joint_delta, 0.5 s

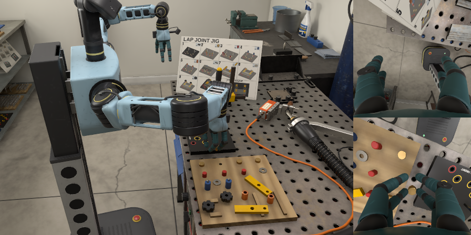R joints 112 51 -118 113 -78 79 136, 421 -205 73, -8 -2 -100, -17 98 0, 12, tips 19 -14 131, 19 14 131, -19 16 132, -19 -16 132. L joints 3 106 9 109 -71 96 -69, 387 417 207, 0 0 -100, 0 -100 0, 112, tips 19 66 131, 19 -66 131, -19 -66 131, -19 66 131. Torso joints 671. Base. Camera 47 -1071 777, 22 82 -53, 96 -27 -1

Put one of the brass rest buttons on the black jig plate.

R473261572394557504466501t500501500i500500500m500493498r500506498 L502499499500500501500500 B500500500
